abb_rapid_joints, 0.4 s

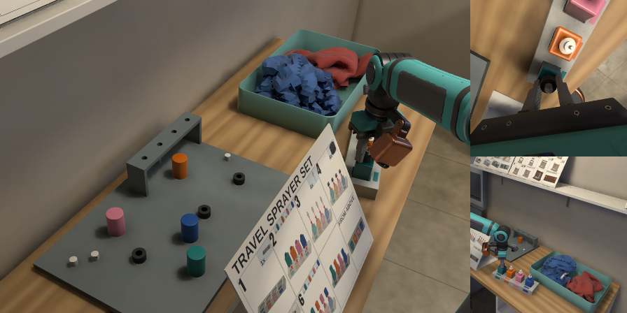R joints 43 -10 118 0 71 168, 414 -325 98, 0 0 -100, -51 -86 0, 28. Base. Camera 78 595 824, 48 -61 -63, -75 -66 5
MoveAbsJ [42.8,-9.8,118.2,0.3,71.4,167.8], vmax, fine, tool0;
g_MoveTo 27.9;
Set_base [0.0,0.0,0.0];

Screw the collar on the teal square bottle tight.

MoveAbsJ [42.8,-9.7,118.2,0.3,71.5,141.9], vmax, fine, tool0;
g_MoveTo 42.9;
Set_base [0.1,0.0,0.0];
